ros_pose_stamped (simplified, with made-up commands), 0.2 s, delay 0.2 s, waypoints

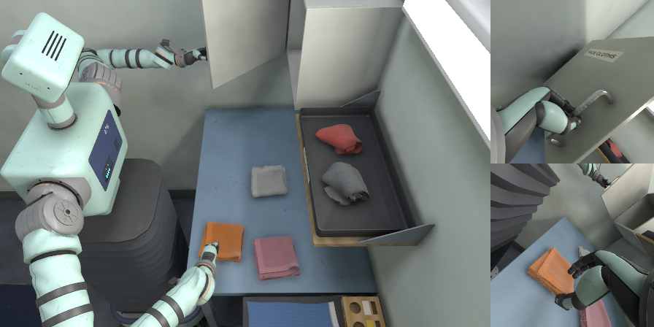R 339 -177 102, 4 20 -98, 18 96 21, 40, tips 13 13 104, 17 65 105, 4 66 105. L 333 420 423, 68 -72 13, -73 -69 0, 0, tips 13 -38 102, 18 -42 105, 3 -36 102. Base. Camera 468 -588 1072, -2 63 -77, 100 1 -2
right_pose: {position: {x: 0.3387, y: -0.1766, z: 0.1023}, orientation: {x: 0.093, y: 0.990, z: 0.104, w: 0.013}}
right_gripper: {position: 0.0401}
right_thumb: {thumb_x: 0.0128, thumb_y: 0.0128, thumb_z: 0.1043}
right_index: {index_x: 0.0175, index_y: 0.0652, index_z: 0.1052}
right_middle: {middle_x: 0.0037, middle_y: 0.0659, middle_z: 0.1052}
left_pose: {position: {x: 0.3334, y: 0.4202, z: 0.4226}, orientation: {x: 0.604, y: -0.261, z: 0.691, w: 0.298}}
left_gripper: {position: 0.0000}
left_thumb: {thumb_x: 0.0125, thumb_y: -0.0376, thumb_z: 0.1024}
left_index: {index_x: 0.0184, index_y: -0.0418, index_z: 0.1054}
left_middle: {middle_x: 0.0031, middle_y: -0.0357, middle_z: 0.1023}
base: {forward: 0.0000, left: 0.0000, turn_left: 0.000}

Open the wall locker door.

right_pose: {position: {x: 0.3393, y: -0.1762, z: 0.1022}, orientation: {x: 0.091, y: 0.990, z: 0.104, w: 0.010}}
right_gripper: {position: 0.0407}
right_thumb: {thumb_x: 0.0127, thumb_y: 0.0129, thumb_z: 0.1043}
right_index: {index_x: 0.0176, index_y: 0.0654, index_z: 0.1049}
right_middle: {middle_x: 0.0039, middle_y: 0.0663, middle_z: 0.1051}
left_pose: {position: {x: 0.3174, y: 0.4542, z: 0.4219}, orientation: {x: 0.602, y: -0.265, z: 0.691, w: 0.300}}
left_gripper: {position: 0.0004}
left_thumb: {thumb_x: 0.0158, thumb_y: -0.0587, thumb_z: 0.0910}
left_index: {index_x: 0.0160, index_y: -0.0241, index_z: 0.0961}
left_middle: {middle_x: 0.0037, middle_y: -0.0334, middle_z: 0.1004}
